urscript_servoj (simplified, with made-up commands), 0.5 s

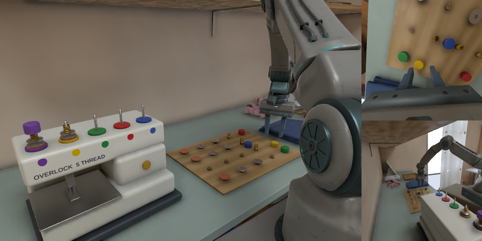R joints 33 51 -20 86 22 47 3, 471 -421 63, 1 0 -100, 90 43 1, 40. Torso joints 537. Base. Camera -44 329 418, 79 -51 -34, -55 -83 -2
servoj([0.5697, 0.8916, -0.3552, 1.4936, 0.3857, 0.8228, 0.0581])
rq_move(163)
set_torso([0.537])
set_base([0.000, 0.000, 0.0000])

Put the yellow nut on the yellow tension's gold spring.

servoj([0.5925, 0.9074, -0.3356, 1.5150, 0.3898, 0.7809, 0.0110])
set_base([0.000, 0.000, 0.0001])
